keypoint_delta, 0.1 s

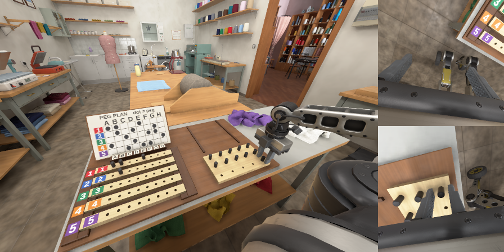R 309 395 366, 0 100 0, 36 0 -93, 28. L -357 257 14, 0 100 0, 81 0 59, 110. Base. Head -36 33. Camera 440, 0 55 84, 100 0 0

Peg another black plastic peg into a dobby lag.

R500500500510500474490500526 B500500500
